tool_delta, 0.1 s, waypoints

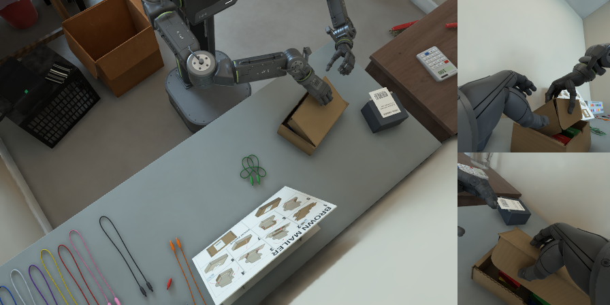R 343 1028 592, 22 97 10, 82 -13 -56, 51, tips 14 5 105, 18 67 106, 4 71 105, -10 69 102, -23 67 91. L 405 1015 690, -57 26 -78, -41 73 55, 53, tips 13 -7 104, 18 -72 105, 3 -72 105, -11 -72 102, -23 -74 92. Base. Camera 1939, 1 94 33, 100 -1 0

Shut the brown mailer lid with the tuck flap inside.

R498497506494500499485t500507500i500500500m500496500r500499500l500500500 L500500500500500500499t500499500i500500500m500500500r500500500l500500500 B500500500
